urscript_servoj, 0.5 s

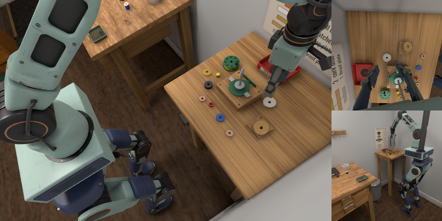R joints 6 48 -16 76 14 57 48, 606 -165 928, 0 0 -100, -95 -30 0, 56. Torso joints 380. Base. Camera 246 -355 1479, 8 48 -87, 85 -49 -19
servoj([0.1101, 0.8443, -0.2808, 1.3324, 0.2512, 0.9963, 0.8303])
rq_move(152)
set_torso([0.380])
set_base([0.000, 0.000, 0.0000])

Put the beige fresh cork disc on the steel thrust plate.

servoj([0.1098, 0.7751, -0.3708, 1.4915, 0.3189, 0.9355, 1.0625])
set_base([0.000, 0.000, -0.0001])
